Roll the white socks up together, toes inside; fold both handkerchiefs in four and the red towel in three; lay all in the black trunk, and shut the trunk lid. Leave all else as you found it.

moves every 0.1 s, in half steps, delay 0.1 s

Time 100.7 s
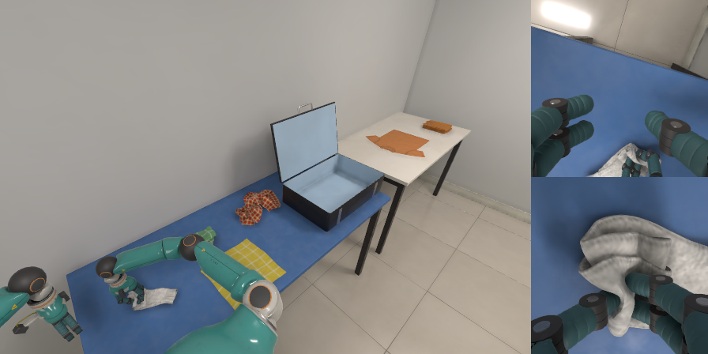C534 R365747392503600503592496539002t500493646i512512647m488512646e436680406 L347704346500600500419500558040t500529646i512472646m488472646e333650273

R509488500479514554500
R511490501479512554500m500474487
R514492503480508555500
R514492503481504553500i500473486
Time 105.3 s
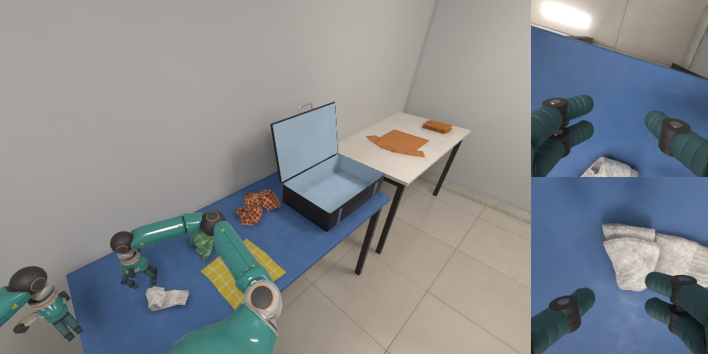C534 R380721394500600500596500527039t500472645i512528646m488528646e451664417 L347704346500600500419500558040t500529646i512472646m488472646e333650273

hold
R488540498500504500500
R475576496500508500500
R475584496500508500500
R483570498
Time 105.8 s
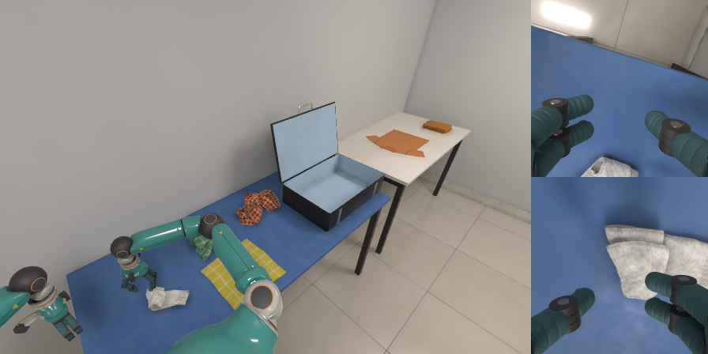C534 R377729393500600500597500524039t500472645i512528646m488528646e448669416 L347704346500600500419500558040t500529646i512472646m488472646e333650273

R492558498500502500500
R500546500
R514526503
R531508505
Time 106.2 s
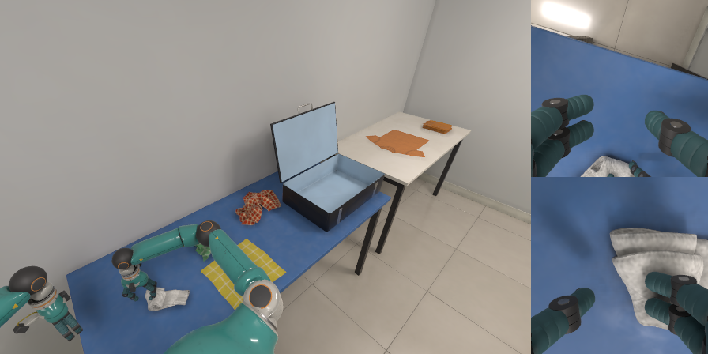C534 R375742393500600500598500522039t500472645i512528646m488528646e446676415 L347704346500600500419500558040t500529646i512472646m488472646e333650273

R540500505
R540500505
R538500504
R537500506
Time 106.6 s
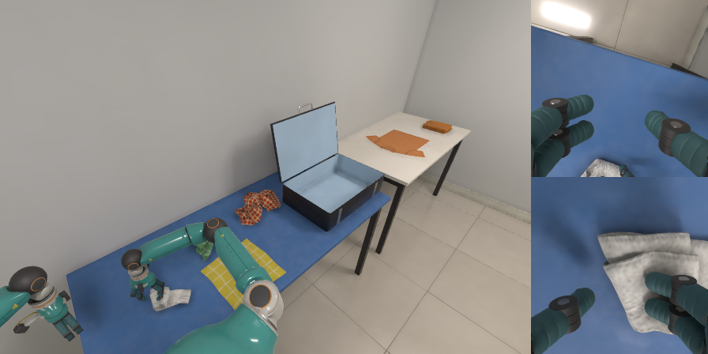C534 R383743394500600500598500522039t500472645i512528646m488528646e452675419 L347704346500600500419500558040t500529646i512472646m488472646e333650273

R537500506
R540500505
R540500505
R536500505
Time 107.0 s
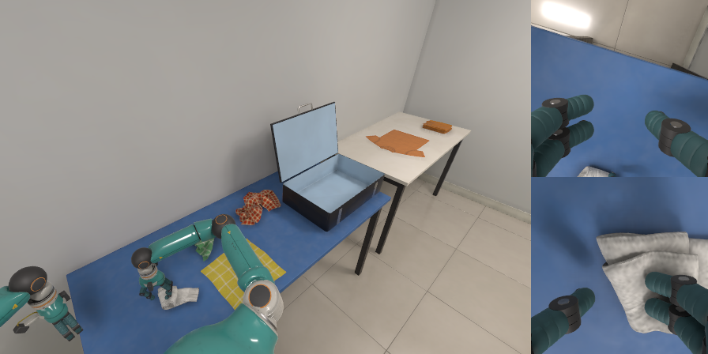C534 R391743395499600500598501522039t500472645i512528646m488528646e459675423 L347704346500600500419500558040t500529646i512472646m488472646e333650273

R521502502
hold
R500500500
hold
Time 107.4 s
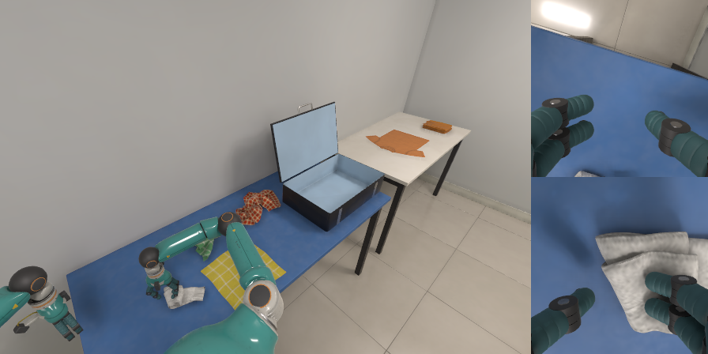C534 R396743396500600500598500522039t500472645i512528646m488528646e464674425 L347704346500600500419500558040t500529646i512472646m488472646e333650273

hold
hold
hold
R502490501501500498500t500492500i500507500m500507500
R504480500502498496500t500485500i500514500m500514500
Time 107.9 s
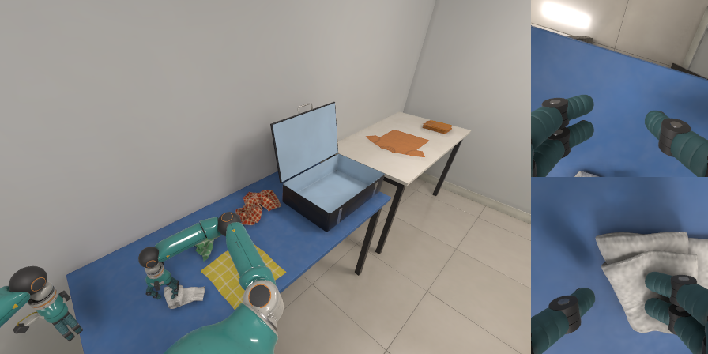C534 R396743396500600500598500522040t500471645i512528646m488528646e463674425 L347704346500600500419500558040t500529646i512472646m488472646e333650274

R509480500502496492500
R511488501503494490500
R511496501505494487500
R512500502504494484500
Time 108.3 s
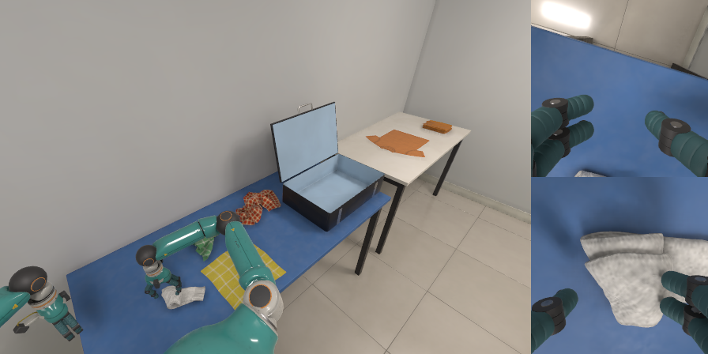C534 R398739396507600503596492525067t500457645i512542646m488541646e462672424 L347704346500600500419500558040t500529646i512472646m488472646e333650274

R513502500504494484500e482492491
R513502500505494487500e484490492 Le502500501
R512504502505492487500
R512504502505494487500
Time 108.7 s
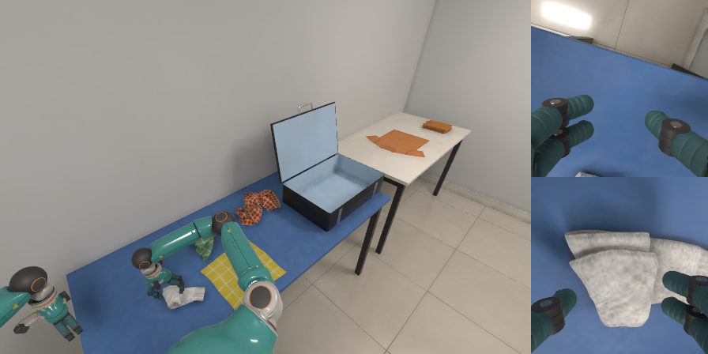C534 R401740396517598506594482529068t500457645i512542646m488541646e459671423 L347704346500600500419500558040t500529646i512472646m488472646e333650274

R511514501504496488500
R506520501502496492500
R504530500
R503534499
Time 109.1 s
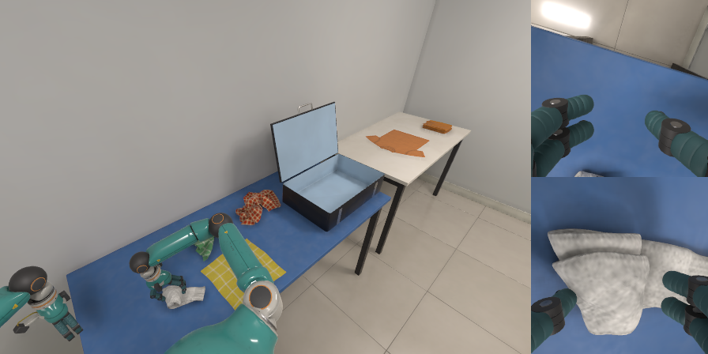C534 R403743397524597509591475532068t500457645i512542646m488541646e456672421 L347704346500600500419500558040t500529646i512472646m488472646e333650273

R500524500
hold
R500500500
Rt500504500i500496500m500496500
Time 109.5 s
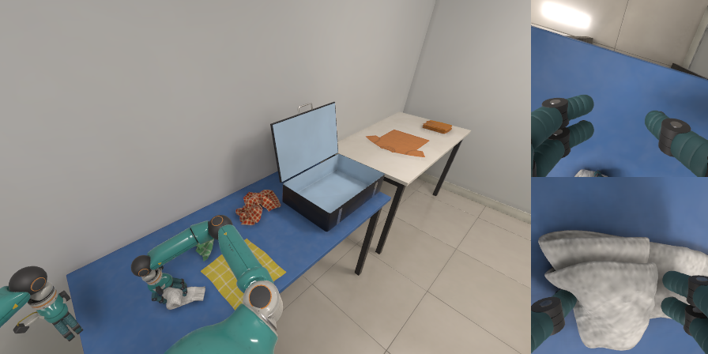C534 R403747397524597509591475532068t500457645i512542646m488541646e456674422 L347704346500600500419500558040t500529646i512472646m488472646e333650273

Rt500505500i500495500m500495500
R500502500t500505500i500495500m500495500
Rt500505500i500495500m500495500
Rt500505500i500495500m500495500
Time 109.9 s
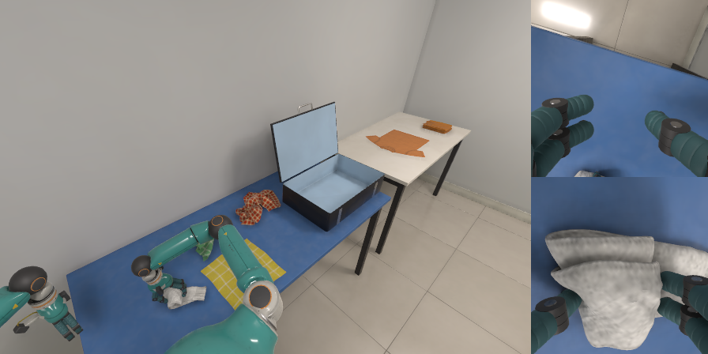C534 R403747397524597509591475532059t500461645i512537646m488537646e456674422 L347704346500600500419500558040t500529646i512472646m488472646e333650273

Rt500505500i500495500m500495500
Rt500505500i500495500m500495500
Rt500505500i500495500m500495500
Rt500505500i500495500m500495500
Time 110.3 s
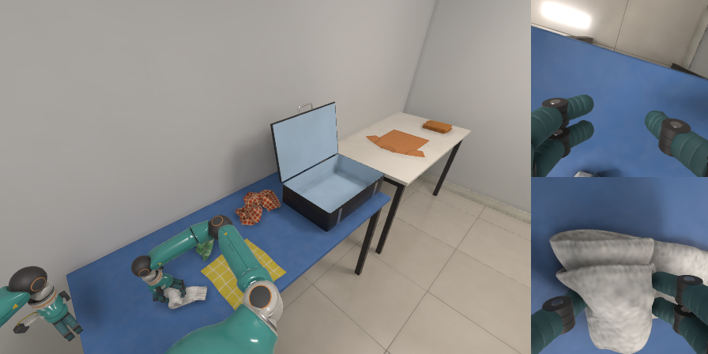C534 R403747397524597509591475532046t500468645i512531646m488531646e456675422 L347704346500600500419500558040t500529646i512472646m488472646e333650273

Rt500505500i500495500m500495500
Rt500505500i500495500m500495500
Rt500505500i500495500m500495500
Rt500505500i500495500m500495500
